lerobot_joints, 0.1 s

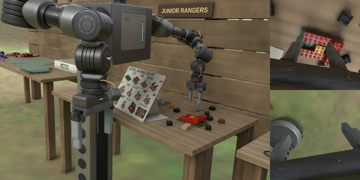R joints 117 79 -126 97 -79 4 108, 396 -596 252, 0 0 -100, 0 -100 0, 110. L joints 60 71 -90 125 -71 -24 38, 318 416 113, 0 1 -100, 98 -21 0, 52. Torso joints 805. Base. Camera 843 -1111 541, -52 82 -23, 84 54 3
{"right_j1.pos": 116.9, "right_j2.pos": 78.5, "right_j3.pos": -126.5, "right_j4.pos": 97.3, "right_j5.pos": -79.4, "right_j6.pos": 3.9, "right_j7.pos": 107.7, "right_grip.pos": 100, "left_j1.pos": 59.9, "left_j2.pos": 70.8, "left_j3.pos": -90.4, "left_j4.pos": 124.9, "left_j5.pos": -70.9, "left_j6.pos": -24.4, "left_j7.pos": 38.1, "left_grip.pos": 47, "t1.pos": 805.2, "forward.pos": 0.0, "left.pos": 0.0, "turn_left.pos": 0.0}

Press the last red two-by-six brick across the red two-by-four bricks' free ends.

{"right_j1.pos": 116.7, "right_j2.pos": 78.3, "right_j3.pos": -126.5, "right_j4.pos": 97.1, "right_j5.pos": -79.3, "right_j6.pos": 4.0, "right_j7.pos": 107.8, "right_grip.pos": 100, "left_j1.pos": 59.8, "left_j2.pos": 71.1, "left_j3.pos": -90.5, "left_j4.pos": 125.1, "left_j5.pos": -70.7, "left_j6.pos": -24.5, "left_j7.pos": 37.9, "left_grip.pos": 47, "t1.pos": 805.2, "forward.pos": 0.0, "left.pos": 0.0, "turn_left.pos": 4.8}
